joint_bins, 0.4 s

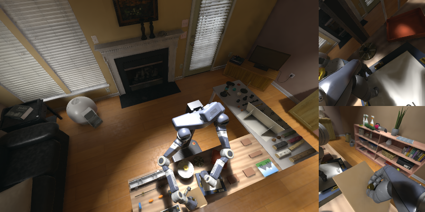R joints 61 69 -64 65 96 -77 -17, 559 -329 184, -17 42 -89, 93 37 0, 10, tips 15 34 124, 21 60 125, 3 58 126, -13 54 121, -28 56 109. L joints -22 74 -76 37 85 -103 -131, 446 -112 74, 25 0 -97, 95 -19 24, 21, tips 15 -22 124, 15 -72 125, 7 -43 74, -10 -40 66, -22 -39 60. Torso joints 563. Base. Camera 504 -576 1587, -58 19 -79, 35 93 -3

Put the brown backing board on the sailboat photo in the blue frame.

128 128 128 128 128 128 128 0 128 128 128 128 128 128 128 128 128 128 128 128 128 128 128 137 130 124 151 136 125 143 56 128 128 128 128 128 128 128 128 128 128 128 128 128 128 128 127 128 128 128
